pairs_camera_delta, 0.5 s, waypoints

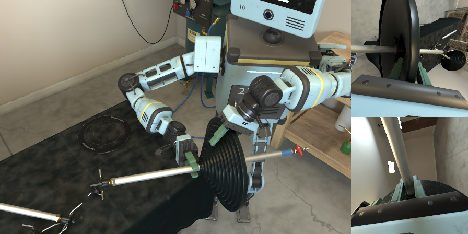R 61 172 918, 31 54 -78, -2 83 56, 22. L 133 79 876, -55 71 43, -80 -29 -53, 34. Camera 959, 1 -74 -68

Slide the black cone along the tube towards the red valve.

R: position x=+0 y=-2 z=-1 rotation rx=+0.0 ry=+0.6 rz=-0.6 grip=-21 | L: position x=+0 y=-1 z=+0 grip=-34
